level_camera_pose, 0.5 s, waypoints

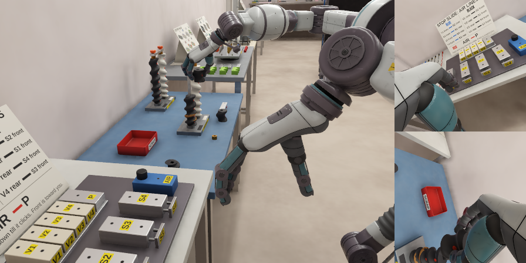R -13 359 1438, -15 86 48, -95 1 -30, 37, tips 22 28 153, 33 83 154, 9 87 155. L 108 335 505, 0 100 0, 100 0 0, 119, tips 22 14 152, 30 -130 154, 6 -130 154. Base. Camera 664, -1 40 92, 100 4 0
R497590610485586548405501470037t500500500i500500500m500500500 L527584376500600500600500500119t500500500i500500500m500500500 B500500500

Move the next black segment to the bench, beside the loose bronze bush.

R503619598485587548405500469022t499513498i499494498m500491497
